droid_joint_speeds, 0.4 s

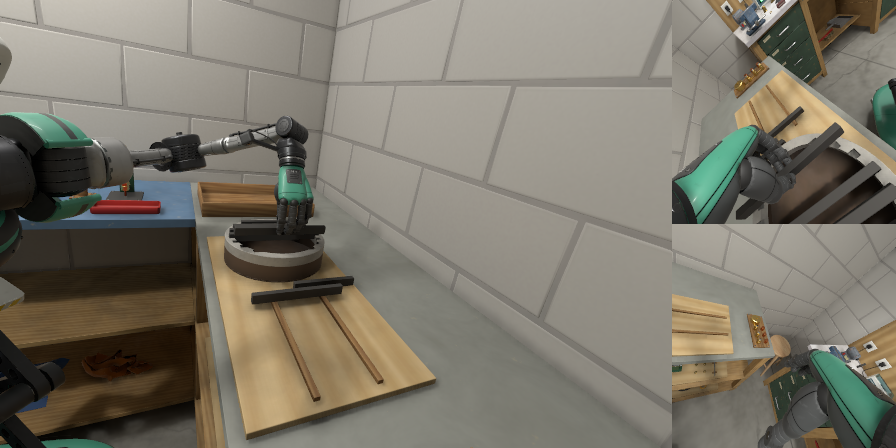R joints 153 40 -84 106 103 -100 67, 422 -87 1193, 0 0 -100, 100 0 0, 96, tips 15 -12 123, 21 106 124, 4 106 125, -13 107 122, -28 104 102. L joints 109 88 -75 95 113 -89 -41, 460 427 971, -10 10 -99, -59 79 15, 7, tips 16 -35 124, 21 -58 125, 4 -57 125, -13 -55 121, -28 -53 109. Torso joints 153. Camera 749 -211 1239, -23 91 -33, 94 30 15

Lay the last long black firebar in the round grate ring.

[0.00, 0.00, 0.00, 0.00, 0.00, 0.00, 0.00, 0.00, 0.000, 0.000, 0.000, 0.000, 0.000, 0.000, 0.000, 0.000, 0.000, 0.000, 0.000, 0.000, 0.000, 0.000, 0.000, -0.05, 0.13, 0.00, 0.02, 0.00, -0.05, -0.13, 1.00, 0.000, 0.000, 0.000, 0.000, 0.000, 0.000, 0.000, 0.000, 0.000, 0.000, 0.000, 0.000, 0.000, 0.000, 0.000, 0.000]
